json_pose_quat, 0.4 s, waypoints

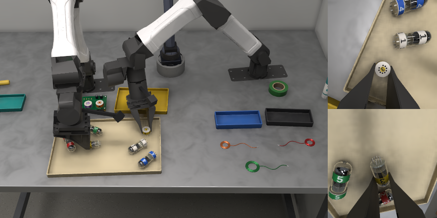R 340 -281 20, 15 -15 -98, 99 7 14, 21. L 299 -107 19, 42 6 -91, 16 -99 0, 24. Camera 1167 -111 955, -71 5 -70, 9 100 -2
{"right": {"position": [0.340, -0.281, 0.020], "rotation": [0.105, 0.683, 0.722, -0.004], "gripper": 0.021}, "left": {"position": [0.299, -0.107, 0.019], "rotation": [0.015, -0.973, -0.077, -0.217], "gripper": 0.024}}

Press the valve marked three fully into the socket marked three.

{"right": {"gripper": 0.011}, "left": {"position": [0.298, -0.107, 0.031], "rotation": [0.021, -0.974, -0.080, -0.211], "gripper": 0.014}}
